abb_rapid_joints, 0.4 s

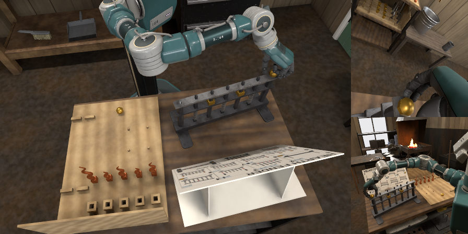R joints 102 21 -89 83 78 -67 39, 632 59 196, 0 -1 -100, 89 45 -1, 34, tips 15 22 124, 24 71 125, 6 72 126, -10 40 65, -21 39 58. Torso joints 563. Base. Camera 799 -569 823, -39 36 -85, 72 70 -4
MoveAbsJ [102.3,21.1,-89.2,82.6,78.1,-67.3,38.8], vmax, fine, tool0;
g_MoveTo 34.3;
Set_thumb [14.8,21.9,124.3];
Set_index [23.6,70.8,125.1];
Set_middle [6.5,71.7,125.5];
Set_ring [-9.7,40.1,64.6];
Set_little [-21.4,39.0,57.6];
Set_torso [563.1];
Set_base [0.0,0.0,0.0];

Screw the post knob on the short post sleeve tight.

MoveAbsJ [94.4,18.7,-77.1,65.9,102.7,-71.0,-24.7], vmax, fine, tool0;
g_MoveTo 34.4;
Set_thumb [14.3,21.5,124.4];
Set_index [23.5,70.0,125.1];
Set_middle [6.4,71.7,125.5];
Set_ring [-9.8,40.2,65.2];
Set_little [-21.5,38.7,59.2];
